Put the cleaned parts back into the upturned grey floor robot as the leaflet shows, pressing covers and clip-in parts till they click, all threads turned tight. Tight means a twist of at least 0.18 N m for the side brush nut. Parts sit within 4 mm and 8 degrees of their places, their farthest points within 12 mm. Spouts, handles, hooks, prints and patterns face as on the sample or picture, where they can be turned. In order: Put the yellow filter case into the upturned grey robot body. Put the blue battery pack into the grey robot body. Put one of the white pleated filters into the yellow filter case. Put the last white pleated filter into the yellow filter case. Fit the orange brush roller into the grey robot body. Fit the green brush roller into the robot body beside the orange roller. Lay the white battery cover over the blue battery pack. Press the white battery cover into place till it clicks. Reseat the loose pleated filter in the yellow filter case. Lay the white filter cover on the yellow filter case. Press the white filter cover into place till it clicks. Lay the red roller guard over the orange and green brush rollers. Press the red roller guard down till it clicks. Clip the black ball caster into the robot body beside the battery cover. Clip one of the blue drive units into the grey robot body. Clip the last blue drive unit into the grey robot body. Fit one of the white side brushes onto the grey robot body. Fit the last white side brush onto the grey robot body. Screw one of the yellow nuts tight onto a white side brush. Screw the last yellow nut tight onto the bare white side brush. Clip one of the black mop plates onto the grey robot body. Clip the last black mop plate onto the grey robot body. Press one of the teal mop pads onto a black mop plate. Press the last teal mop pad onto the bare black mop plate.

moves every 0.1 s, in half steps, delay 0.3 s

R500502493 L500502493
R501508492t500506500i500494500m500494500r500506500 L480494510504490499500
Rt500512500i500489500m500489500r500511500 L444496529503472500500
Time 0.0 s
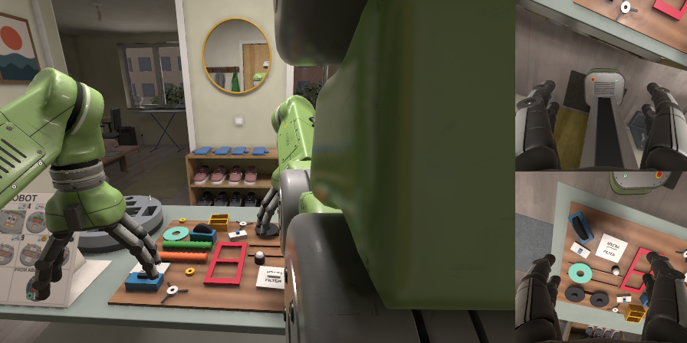C518 R515577385500600500402500478126t518426647i518574647m482574647r482426647e512531303 L432568331500600498598500522126t518574647i518426647m482426647r482574647e415532256

Rt500511500i500489500m500489500r500511500 L419502539500462500500
Rt500509499i500489499m500489499r500511499 L412508539500460500500
Rt500506500i500489500m500489500r500511500 L413508538500460500500
Rt500505500i500489500m500489500r500511500 L413506538501458502500
Rt500505500i500488500m500488500r500512500 L413506538500458503500
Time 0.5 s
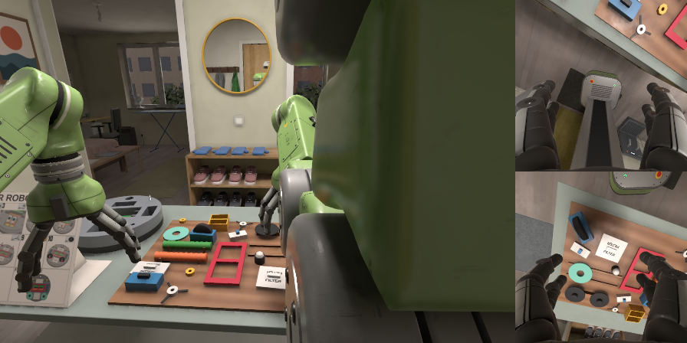C518 R515577385500600500402500478108t518438647i518562647m482562647r482438647e512531303 L420567339501600500591499542126t518574647i518426647m482426647r482574647e415531260

Rt500507500i500489500m500489500r500511500 L413506538498460501500
Rt500508500i500489500m500489500r500511500 L416506528500458500500e464494585
Rt500509500i500488500m500488500r500512500 L422506519504452499500e462492569
Rt500509500i500488500m500488500r500512500 L429506509506450498500e464498555
Rt500509500i500488500m500488500r500512500 L438506497508450497500e465504546
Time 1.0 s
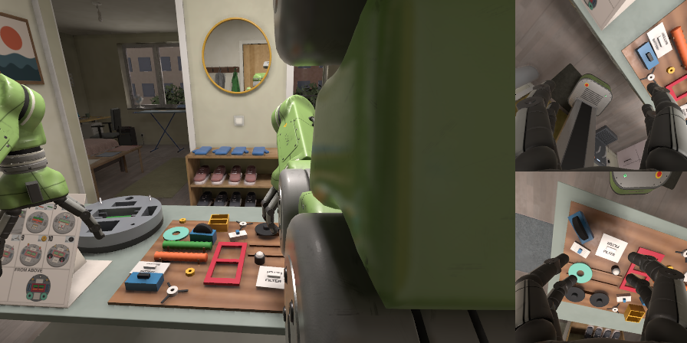C518 R515577385500600500402500478082t518448647i518545647m482545647r482455647e512531303 L396567352501600500568500573126t518574647i518426647m482426647r482574647e410531273

Rt500508500i500488500m500488500r500512500 L443506490508450497500e468510541
Rt500511500i500488500m500488500r500512500 L446504488506450495500
Rt500512500i500489500m500489500r500511500 L448504487506450495500
Rt500512500i500494500m500494500r500506500 L449504488509450496500
Rt500512500i500496500m500496500r500504500 L448506487508450497500
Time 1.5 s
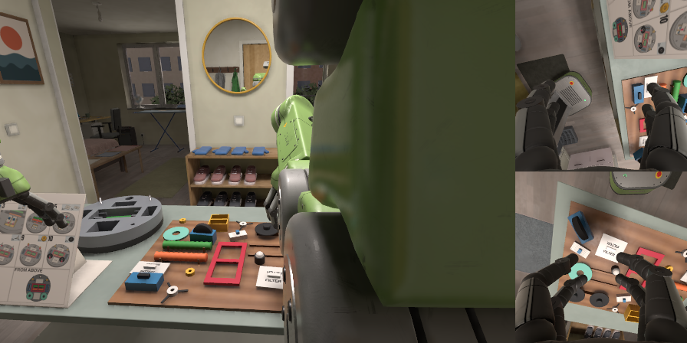C518 R515577385500600500402500478051t518461647i518528647m482528647r482472647e512531303 L378567355503600506528493596126t518574647i518426647m482426647r482574647e403530277

Rt500506498i500490497m500490497r500510497 L446504488506450495500
Rt500520492i500470486m500470486r500530486 L446504488508450494500
Rt500504500i500501500m500501500r500499500 L448504487508450494500
Rt500510498i500490496m500490496r500510496 L448506487507452492500
Rt500494504i500516506m500513504r500487504 L449504488508454487500
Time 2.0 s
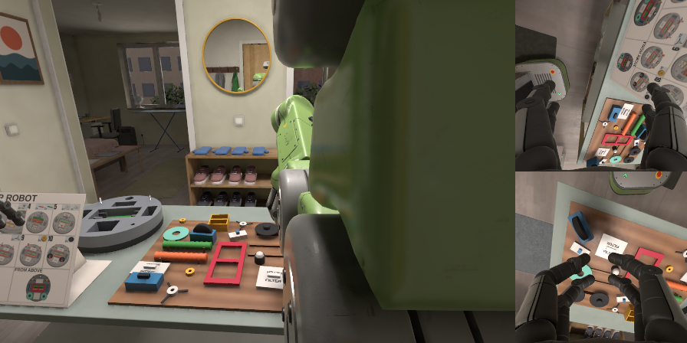C518 R515577385500600500402500478021t518478646i518515645m482515645r482485645e512531303 L363568354503599515480486597126t518574647i518426647m482426647r482574647e398535276

Rm500510503r500490503 L449504488509454486500
Ri500512504m500511504r500489504 L448506487509452486500
L448506487510452483500
L449506488510454483500
L449506488509454486500
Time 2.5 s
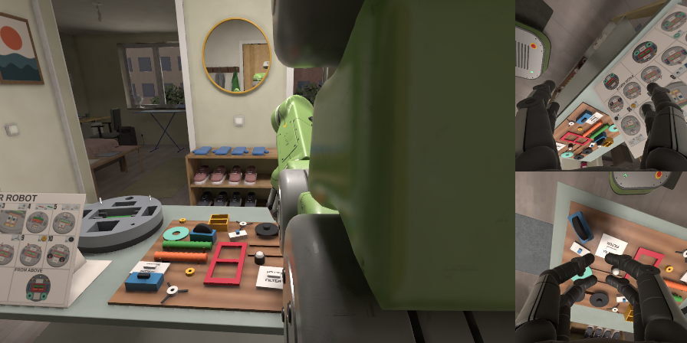C518 R515577385500600500402500478017t518483646i518515645m482516646r482484646e512531303 L349568352505597524438484577126t518574647i518426647m482426647r482574647e391539277

L450506487509454486500
L450506487511454484500
L450508487510452483500
L454506489509456486500
L464504489507466490500
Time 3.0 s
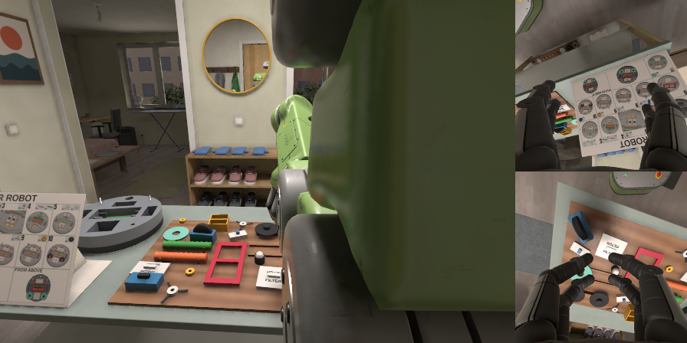C518 R515577385500600500402500478021t518482647i518518646m482518647r482482647e512531303 L334570351507593536409491541126t518574647i518426647m482426647r482574647e383543276

L478504491504478492500
hold
hold
hold
hold
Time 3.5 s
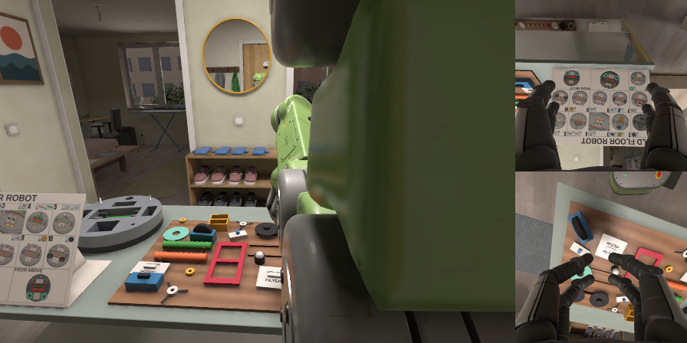C518 R515577385500600500402500478021t518482647i518518646m482518647r482482647e512531303 L324571350505590543401501511126t518574647i518426647m482426647r482574647e379545274

L502500493
R504504489 L503500490
hold
hold
hold
hold
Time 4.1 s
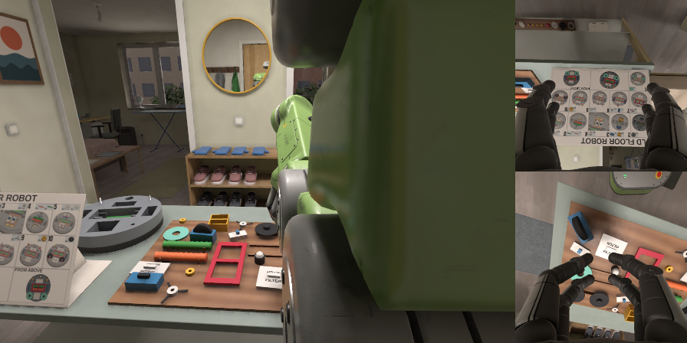C518 R515577384500600500402500478021t518482647i518518646m482518647r482482647e512531303 L325571350505590543401500511126t518574647i518426647m482426647r482574647e379545274

B499496502
B497488505
L505500494 B495478509
B493470513
B491462516
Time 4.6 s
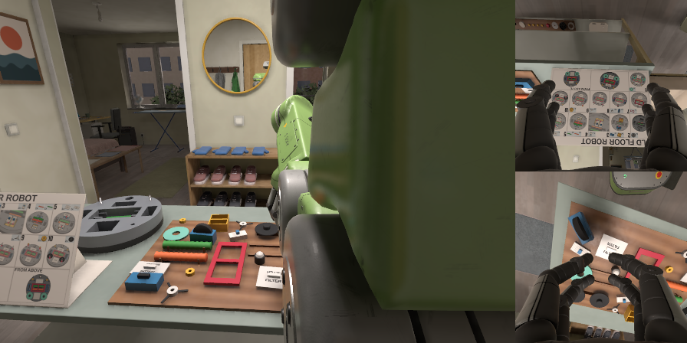C518 R515577385500600500402500478021t518482647i518518646m482518647r482482647e512531303 L325571349505590543401501510126t518574647i518426647m482426647r482574647e379546274

B490455519
B489449521
B488444524
B487440526
B486437527
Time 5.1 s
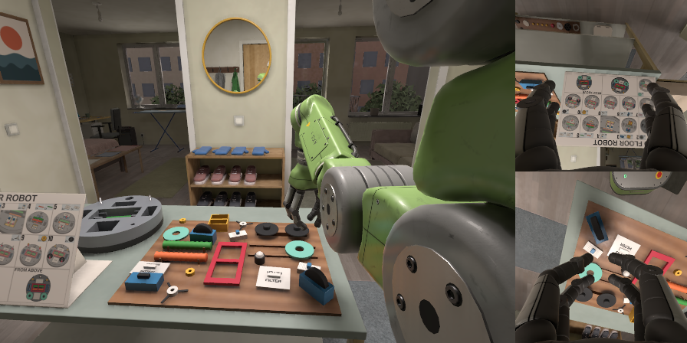C518 R527577387500600500404500473021t518482647i518518646m482518647r482482647e527531305 L340571341502590544400500505126t518574647i518426647m482426647r482574647e396546269

B485435528
B485434528
B486434528
B487435527
R476504505 B487439526
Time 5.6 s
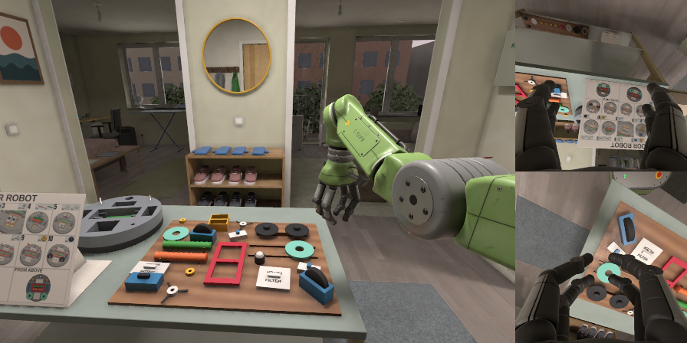C518 R548578393499600500407500463021t518482647i518518646m482518647r482482647e554531312 L366570328498590544400500495126t518574647i518426647m482426647r482574647e427546263

R480502503 B488445524
L492506496500500500500 B489450522
R502496489 B490455519
B490462516
B492470512
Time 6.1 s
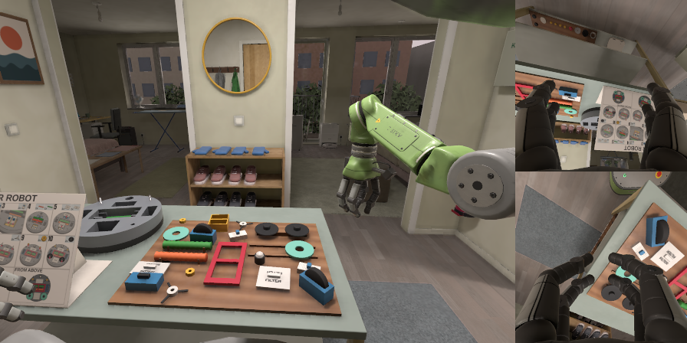C518 R565578403500600500411500454021t518482647i518518646m482518647r482482647e579531324 L390571320494590543401500485126t518574647i518426647m482426647r482574647e456544262

L496504498 B494478509
B497487505
hold
B501497504
B501490508
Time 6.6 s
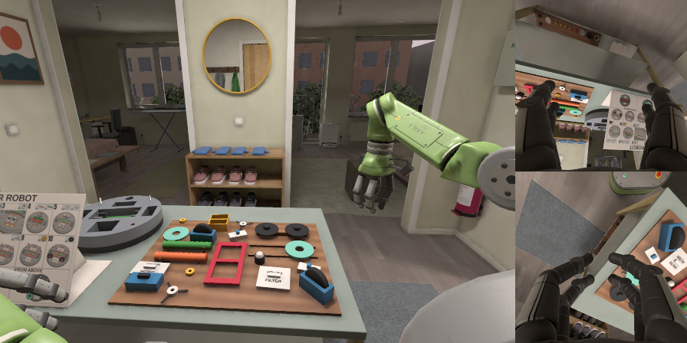C518 R575577405500600500414500449021t518482647i518518646m482518647r482482647e594531331 L405570314491590543402500480126t518574647i518426647m482426647r482574647e475544261

B501482514
R511500502 B500474521
B499468527
B499462532
R503500498 B500457536
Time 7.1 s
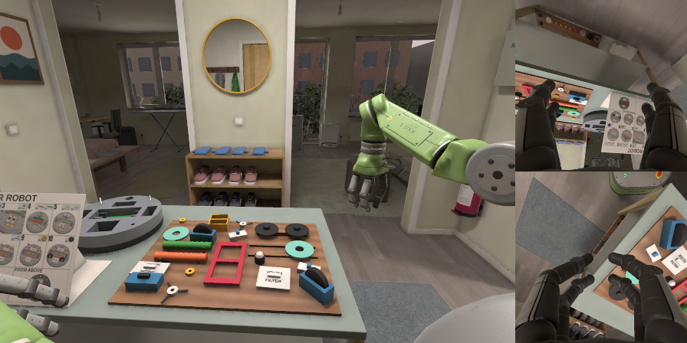C518 R573578410501600500415500447021t518482647i518518646m482518647r482482647e596531337 L406572313490590542403500477126t518574647i518426647m482426647r482574647e480544263

B501452540
B501448544
B501444548
B501440550
B501438552
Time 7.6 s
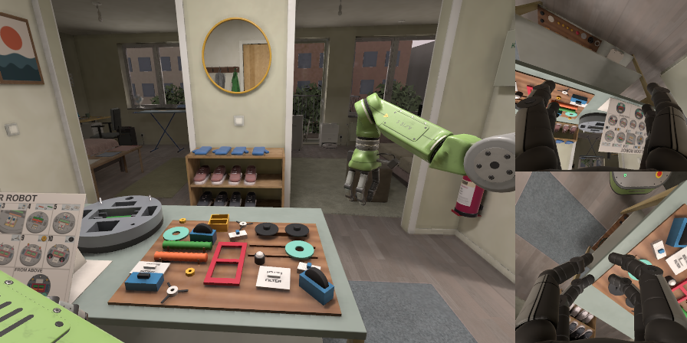C518 R573578421500600500423500436021t518482647i518518646m482518647r482482647e604531350 L420571302485590541407500464126t518574647i518426647m482426647r482574647e497544263

B502436554
B502434555
B502434556
B502435555
B502436554
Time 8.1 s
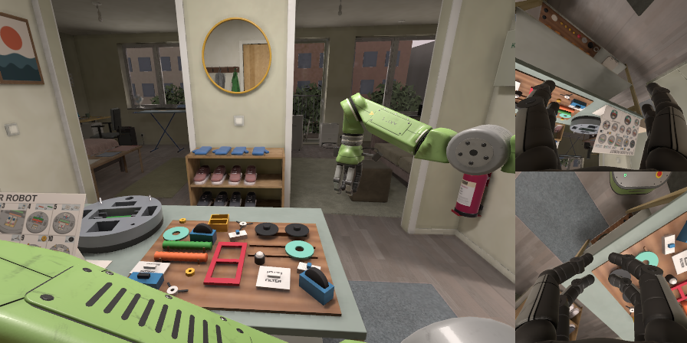C518 R568578437500600500437500422021t518482647i518518646m482518647r482482647e612531373 L441571290477590537416500446126t518574647i518426647m482426647r482574647e524544267

B501437552
B501440551
B501444548
B501448544
B501452540
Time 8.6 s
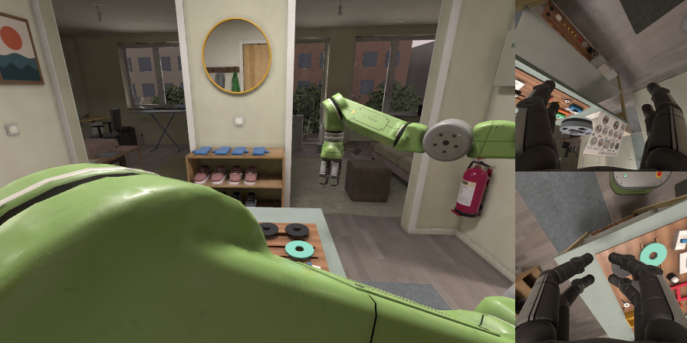C518 R559578453500600500454500411021t518482647i518518646m482518647r482482647e615531399 L465571284470590531428500430126t518574647i518426647m482426647r482574647e551544277

B501457537
B500462532
B500468526
B500475521
B500482516
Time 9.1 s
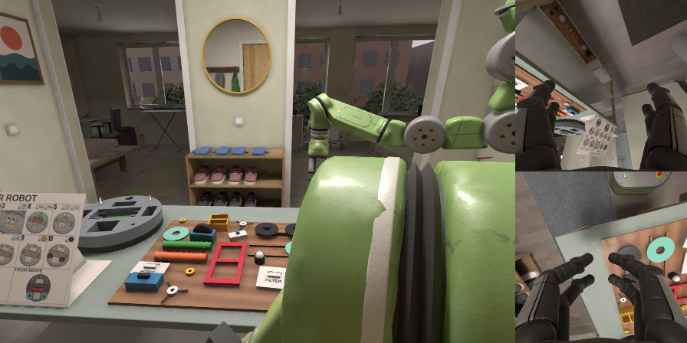C518 R550578463500600500469500405021t518482647i518518646m482518647r482482647e614531420 L484571281465590526440500420126t518574647i518426647m482426647r482574647e571544288

B499489510
hold
B499496504
B497490509
B494482518
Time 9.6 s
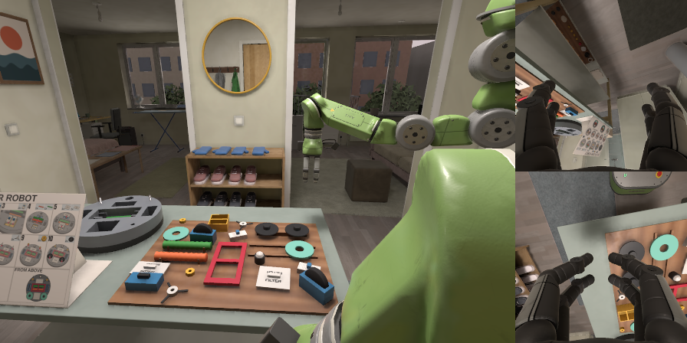C518 R547578467500600500475500403021t518482647i518518646m482518647r482482647e612531429 L492571281464590524445500416126t518574647i518426647m482426647r482574647e579544295

B492475525
B491467531
B489459537
B487454545
B487450553
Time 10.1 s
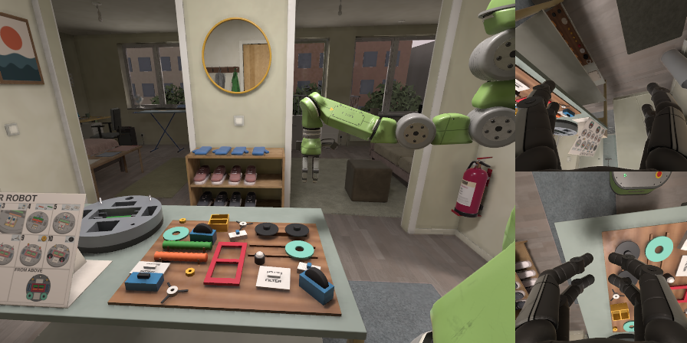C518 R545577464500600501481501402021t518482647i518518646m482518647r482482647e612531432 L502571275462590522451501413126t518574647i518426647m482426647r482574647e586544297

B486447556
B484444560
B482441563
B482438566
B482435569
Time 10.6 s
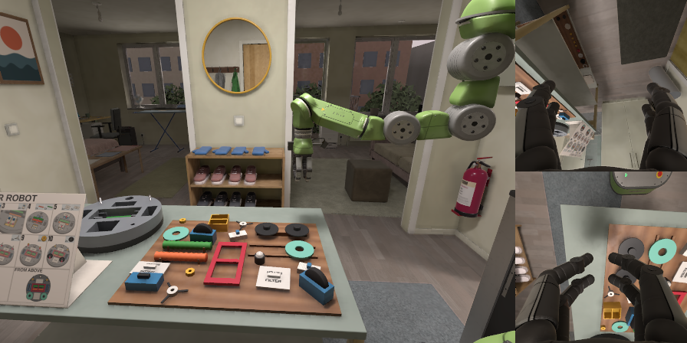C518 R538578470500600500499500400021t518482647i518518646m482518647r482482647e611531450 L530571276459590514468500405126t518574647i518426647m482426647r482574647e610545312

B482433570
B482432571
B483431572
B485427575
B483431570
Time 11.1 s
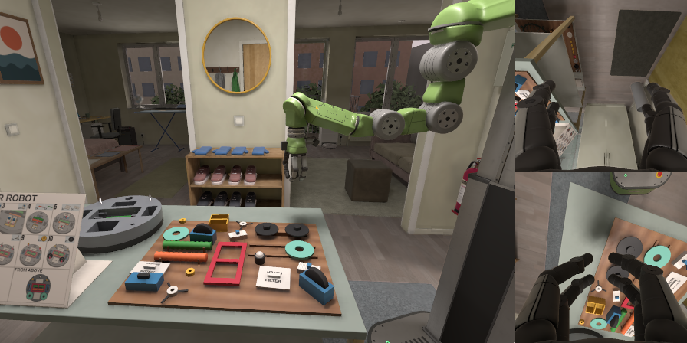C518 R530577469500600500524500403021t518482647i518518646m482518647r482482647e606531468 L571571280457590504492500400126t518574647i518426647m482426647r482574647e639545335

B481438565
B481441560
B483445556
B486450553
B488455548
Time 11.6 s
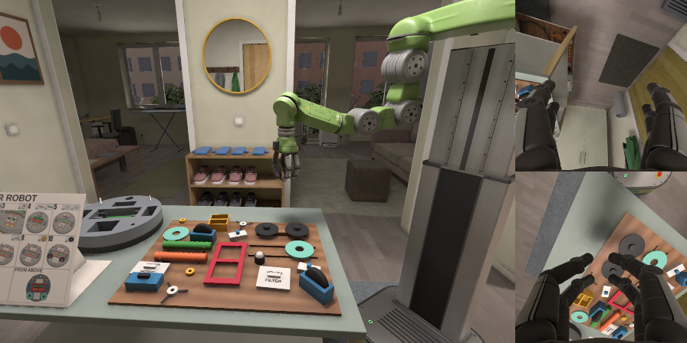C518 R523577470499600499549500413021t518482647i518518646m482518647r482482647e597532485 L612569298457590491519500402126t518574647i518426647m482426647r482574647e663545365

B490460543
B490466536
B491473529
B493479522
B495486515
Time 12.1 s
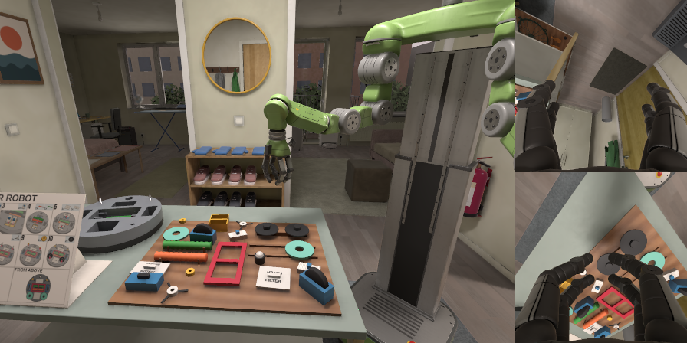C518 R515578464500600500564500424021t518482647i518518646m482518647r482482647e585532496 L634571312460590484536500407126t518574647i518426647m482426647r482574647e673545390

B497493508
B498497505
B496495509
B492489517
B487483527
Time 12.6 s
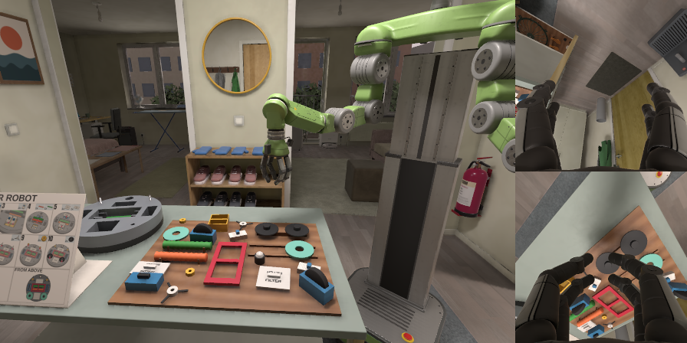C518 R514578464500600500569500428021t518482647i518518646m482518647r482482647e580532500 L642571319461590482542500409126t518574647i518426647m482426647r482574647e677545401

B482478536
B478473544
B475468550
B473464557
B471460564
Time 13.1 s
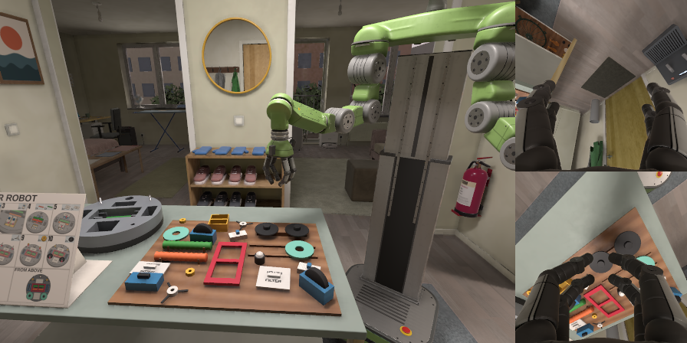C518 R517577460500600500576500435021t518482647i518518646m482518647r482482647e580532502 L659571328462590478551500414126t518574647i518426647m482426647r482574647e684545411

B468457570
B466454574
B465452577
B464450579
B463450581
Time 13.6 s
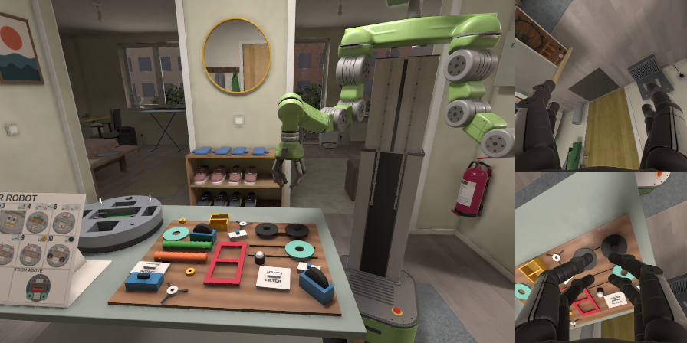C518 R525578452500600500589500454021t518482647i518518646m482518647r482482647e576532508 L694571357469590470570500428126t518574647i518426647m482426647r482574647e698545443

B463449582
B463449581
B464450579
B465452576
B467455573
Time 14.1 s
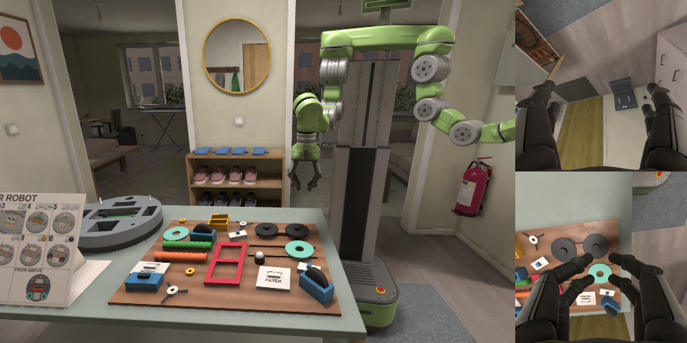C518 R537577446500600500599500483021t518482647i518518646m482518647r482482647e570532514 L727571407479590462588500452126t518574647i518426647m482426647r482574647e705545488

B469458569
B471462563
B473465556
B477469549
B481474542
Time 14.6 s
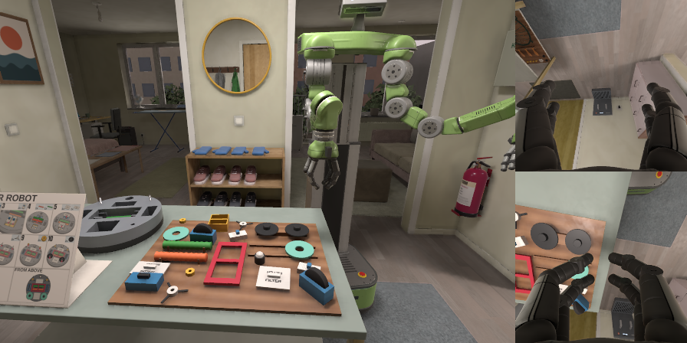C518 R551576446499600499599501511021t518482647i518518646m482518647r482482647e562531517 L744570460490589456598500479126t518574647i518426647m482426647r482574647e699545531

B484479534
B487485526
B491491517
B496496508
B497497506
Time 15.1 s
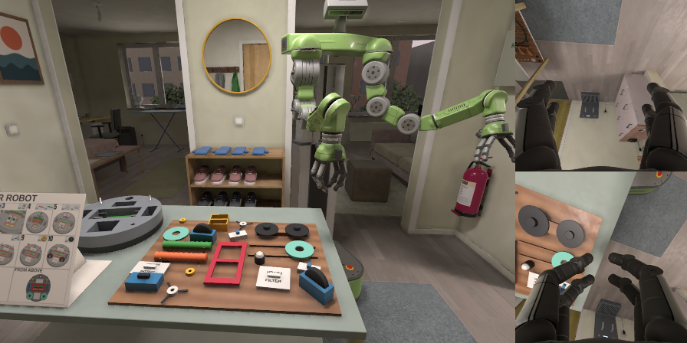C518 R556578444500600500596500527021t518482647i518518646m482518647r482482647e556531517 L744571489498590457600500495126t518574647i518426647m482426647r482574647e689544555

B494493513
B488485525
B483478536
B479473546
B475468556
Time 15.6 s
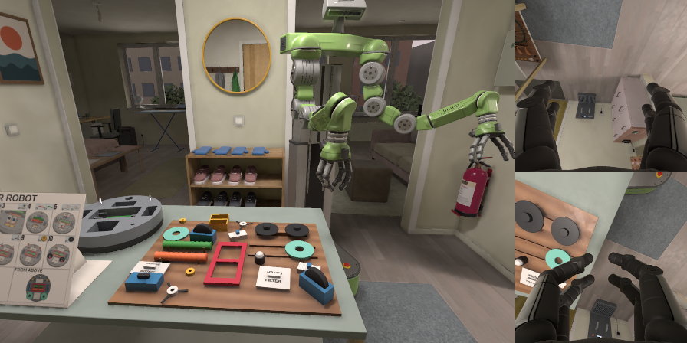C518 R561577444500600500595500532021t518482647i518518646m482518647r482482647e555531517 L746572498499590457600500500126t518574647i518426647m482426647r482574647e686544562

B472463564
B469459570
B468456574
B467455577
B467454578
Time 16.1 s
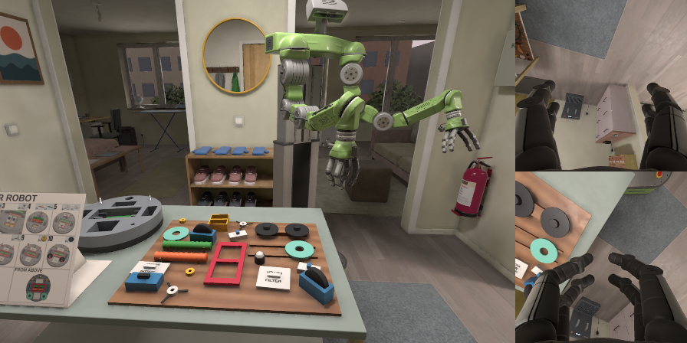C518 R570577447500600500587500550021t518482647i518518646m482518647r482482647e551531517 L741571538509590457598500520126t518574647i518426647m482426647r482574647e671545585

B467455577
B468456575
B469459571
B472462565
B475467557
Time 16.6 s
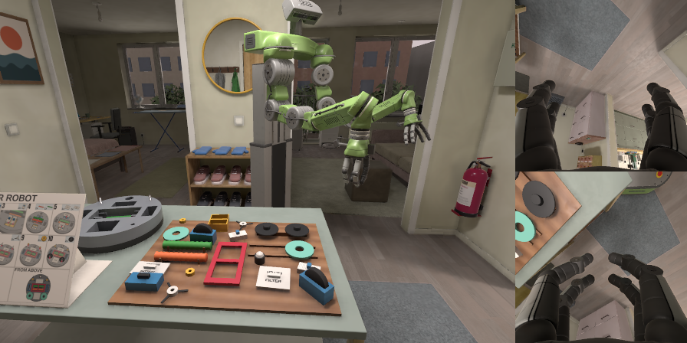C518 R583577453500600500568500573021t518482647i518518646m482518647r482482647e545531515 L720570589521590461588500547126t518574647i518426647m482426647r482574647e640545615

B479472548
B483478538
B487484528
B492491517
hold
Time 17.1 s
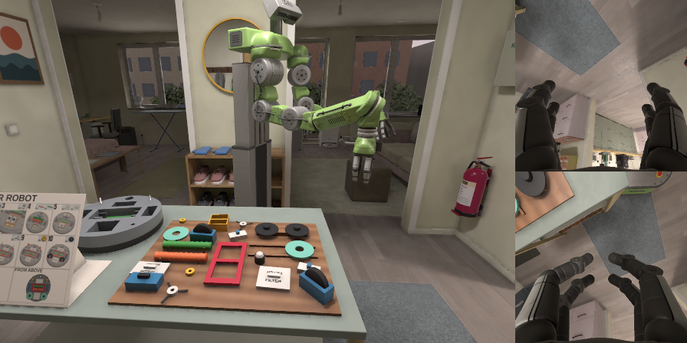C518 R591577460500600500551500586021t518482647i518518646m482518647r482482647e541531512 L696570623529590467576500565126t518574647i518426647m482426647r482574647e610544631

hold
hold
hold
hold
hold
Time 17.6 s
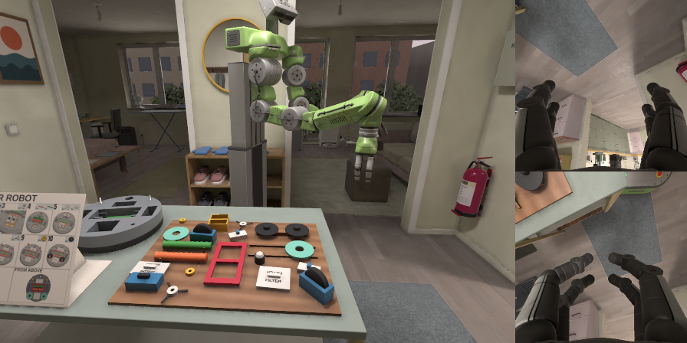C518 R594577462500600500547500588021t518482647i518518646m482518647r482482647e540531511 L691571629530590468573500568126t518574647i518426647m482426647r482574647e603544634

hold
hold
hold
hold
B499499498
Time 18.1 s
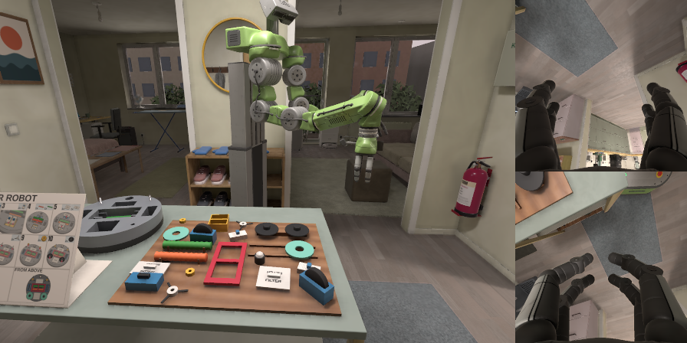C518 R593577462500600500547500588021t518482647i518518646m482518647r482482647e540531511 L690570629530590468573500568126t518574647i518426647m482426647r482574647e603545634

B495494490
B488486476
B480477461
B474470448
B468464438
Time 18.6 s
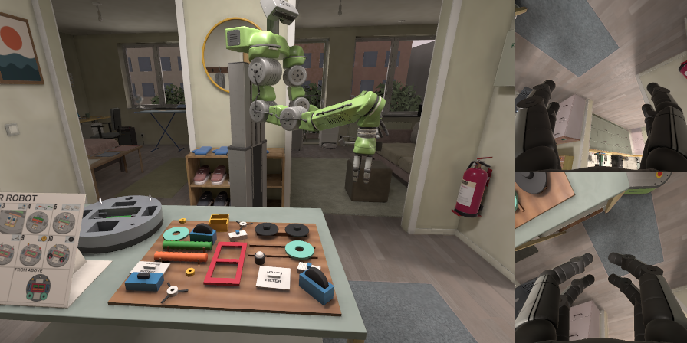C518 R590577460500600500549501587021t518482647i518518646m482518647r482482647e538531510 L690571625529590467574501567126t518574647i518426647m482426647r482574647e602545633

B465461432
B463460429
R506502501 B463461429
B465463433
B470467440
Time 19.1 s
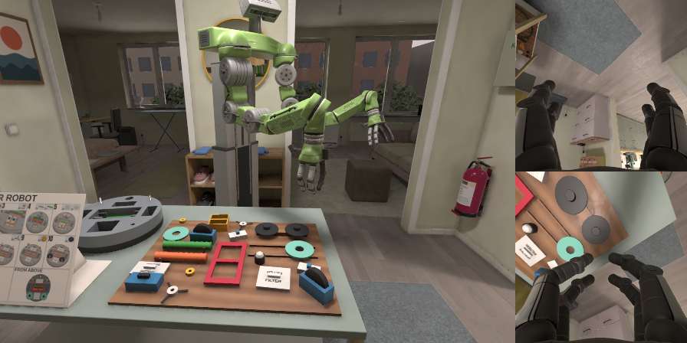C518 R534577439500600500567500574021t518482647i518518646m482518647r482482647e499531501 L668570578522590462587500549126t518574647i518426647m482426647r482574647e586545608

B475472451
B482479463
B489487478
hold
hold
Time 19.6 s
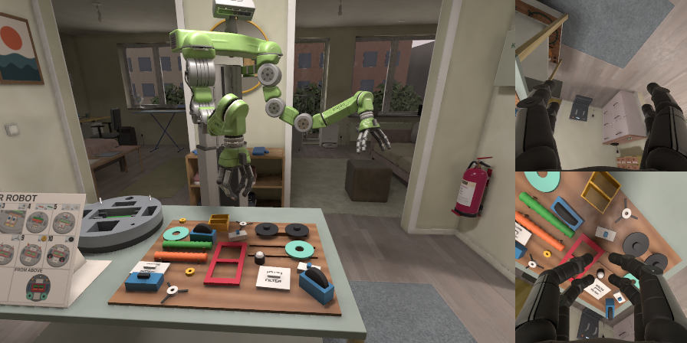C518 R476577433501600500582500558021t518482647i518518646m482518647r482482647e454531500 L638570538513590458596500529126t518574647i518426647m482426647r482574647e564544584

hold
hold
hold
hold
hold
